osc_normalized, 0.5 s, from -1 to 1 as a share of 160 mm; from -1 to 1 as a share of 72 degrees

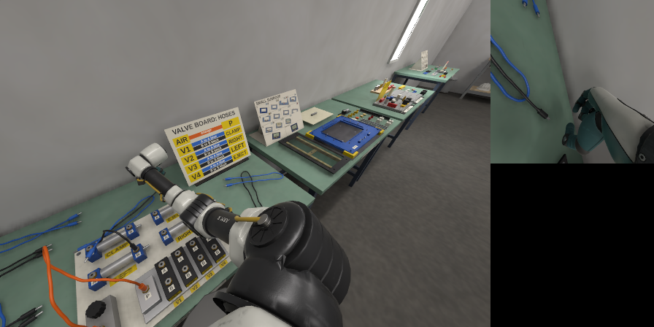R 662 -424 93, 8 -40 -91, 98 17 1, 12, tips 17 28 107, 17 66 108, 7 43 74, -10 40 66, -21 39 60. Base. Head -64 40. Camera 34 -81 660, 32 -68 -65, -90 -43 1

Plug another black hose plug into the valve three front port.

[0.020, 0.007, -0.244, -0.007, 0.010, 0.036, 0.75, 0.000, 0.000, 0.000, 0.000, 0.000, 0.000, 0.000, 0.000, 0.000, 0.000, 0.000, 0.000, 0.000, 0.000, 0.000, 0.000, 0.000, 0.000, 0.000, 0.000]
